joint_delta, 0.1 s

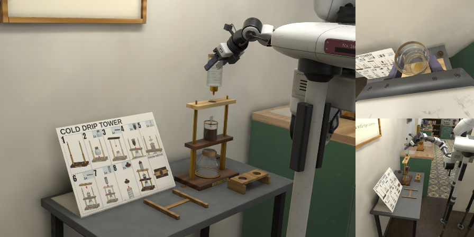R joints 72 108 -59 116 -90 71 41, 760 -23 455, 72 15 -67, 21 -98 1, 56. Torso joints 631. Base. Camera -624 1026 679, 81 -53 -24, -53 -84 5

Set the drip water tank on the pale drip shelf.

R500492491511487494506490 B500500500
